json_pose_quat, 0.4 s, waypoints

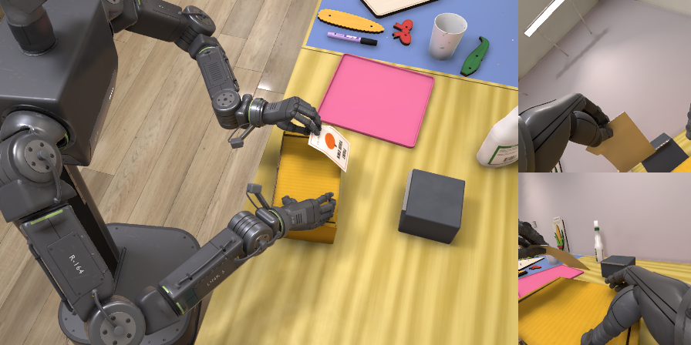R 551 -53 97, 10 76 -64, 98 2 18, 81, tips 13 -7 103, 17 89 104, 3 89 105, -10 90 103, -23 88 86. L 552 61 187, 88 -20 -44, -43 6 -90, 0, tips 13 -37 103, 18 -46 105, 4 -46 105, -10 -43 102, -24 -42 92. Base. Camera 508 -674 1091, -6 56 -82, 100 10 0
{"right": {"position": [0.551, -0.053, 0.097], "rotation": [0.239, -0.605, -0.674, -0.350], "gripper": 0.081, "thumb": [0.013, -0.007, 0.103], "index": [0.017, 0.089, 0.104], "middle": [0.003, 0.089, 0.105], "ring": [-0.010, 0.090, 0.103], "little": [-0.023, 0.088, 0.086]}, "left": {"position": [0.552, 0.061, 0.187], "rotation": [0.323, -0.538, 0.654, -0.422], "gripper": 0.000, "thumb": [0.013, -0.037, 0.103], "index": [0.018, -0.046, 0.105], "middle": [0.004, -0.046, 0.105], "ring": [-0.010, -0.043, 0.102], "little": [-0.024, -0.042, 0.092]}, "base": [0.000, 0.000, 0.000]}

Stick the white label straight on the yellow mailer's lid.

{"right": {"position": [0.551, -0.053, 0.092], "rotation": [0.242, -0.607, -0.673, -0.347], "thumb": [0.010, -0.006, 0.103], "index": [0.017, 0.088, 0.105], "ring": [-0.013, 0.087, 0.104], "little": [-0.024, 0.088, 0.086]}, "left": {"position": [0.524, 0.019, 0.179], "rotation": [0.330, -0.541, 0.648, -0.422], "thumb": [0.014, -0.047, 0.099], "index": [0.017, -0.037, 0.102], "middle": [0.004, -0.042, 0.103]}}
